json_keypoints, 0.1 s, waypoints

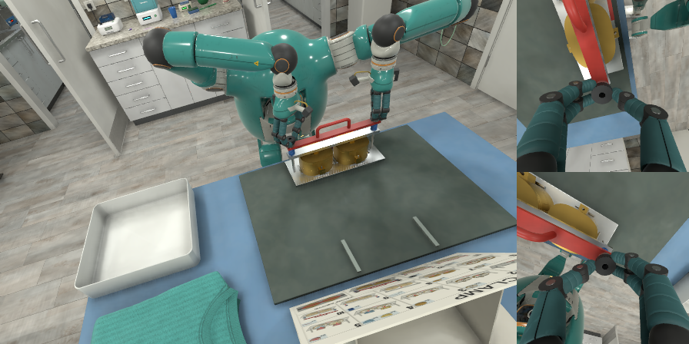R 398 -7 166, 1 -2 -100, 66 -75 2, 20, tips 0 -17 145, 12 19 146, -12 19 147. L 351 257 165, -1 -1 -100, -99 15 1, 19, tips 0 19 145, 12 -17 146, -12 -17 146. Base. Camera 1050 -49 686, -71 -8 -70, 6 98 -18
{"right": {"points": [396.6, -4.6, 286.0, 385.2, 8.3, 165.6, 411.4, -21.4, 166.5], "thumb": [0.0, -17.3, 144.6], "index": [11.5, 19.2, 146.1], "middle": [-11.5, 19.4, 146.5]}, "left": {"points": [352.1, 257.4, 285.1, 331.7, 259.5, 165.3, 370.6, 253.5, 165.0], "thumb": [0.0, 19.4, 145.2], "index": [11.5, -17.1, 146.1], "middle": [-11.5, -17.2, 146.1]}, "base": [0.0, 0.0, 0.000]}

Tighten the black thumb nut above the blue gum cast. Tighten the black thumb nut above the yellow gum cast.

{"right": {"points": [401.2, -6.2, 286.0, 400.0, 5.2, 165.9, 400.7, -19.8, 166.1], "thumb": [0.0, 11.6, 128.8], "index": [11.5, -4.6, 135.9], "middle": [-11.5, -5.5, 136.1]}, "left": {"points": [352.8, 256.2, 285.8, 343.2, 265.4, 165.8, 360.2, 246.0, 165.8], "thumb": [0.0, -12.1, 128.5], "index": [11.5, 4.9, 136.2], "middle": [-11.5, 6.6, 135.3]}, "base": [-0.1, -0.1, 0.000]}
